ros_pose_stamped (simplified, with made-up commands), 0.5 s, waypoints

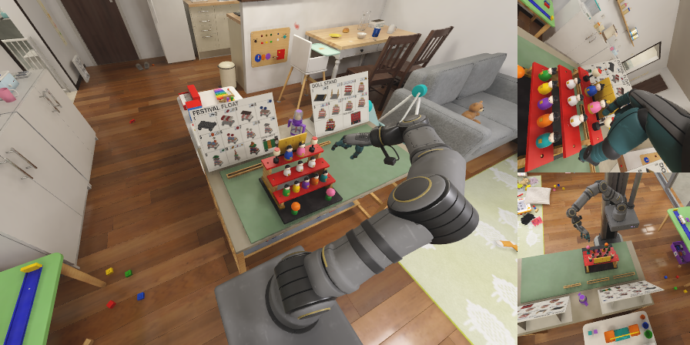R 354 -372 254, 30 -4 -95, 74 64 20, 41, tips 13 3 105, 12 75 106, 6 37 62. Base. Camera 10 124 728, 60 -28 -74, -42 -91 0
pose: {position: {x: 0.3542, y: -0.3721, z: 0.2543}, orientation: {x: 0.422, y: 0.894, z: 0.044, w: 0.147}}
gripper: {position: 0.0405}
thumb: {thumb_x: 0.0131, thumb_y: 0.0028, thumb_z: 0.1049}
index: {index_x: 0.0123, index_y: 0.0749, index_z: 0.1056}
middle: {middle_x: 0.0055, middle_y: 0.0369, middle_z: 0.0621}
base: {forward: 0.0000, left: 0.0000, turn_left: 0.000}

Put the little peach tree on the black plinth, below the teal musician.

pose: {position: {x: 0.3548, y: -0.3726, z: 0.2506}, orientation: {x: 0.425, y: 0.891, z: 0.044, w: 0.151}}
gripper: {position: 0.0404}
thumb: {thumb_x: 0.0130, thumb_y: 0.0030, thumb_z: 0.1049}
index: {index_x: 0.0124, index_y: 0.0751, index_z: 0.1056}
middle: {middle_x: 0.0055, middle_y: 0.0370, middle_z: 0.0622}
base: {forward: 0.0000, left: 0.0002, turn_left: 0.000}
